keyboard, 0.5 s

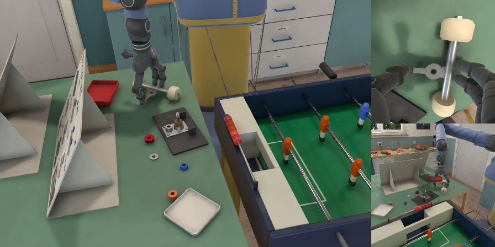R -177 780 1141, 3 100 5, 46 -6 89, 88, tips 0 -56 176, 15 54 178, -15 54 178. Base. Camera 1576, -4 64 77, 100 6 0

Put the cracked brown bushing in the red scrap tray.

> d18 r44 s33 q11 z2 thumb 0 1 0
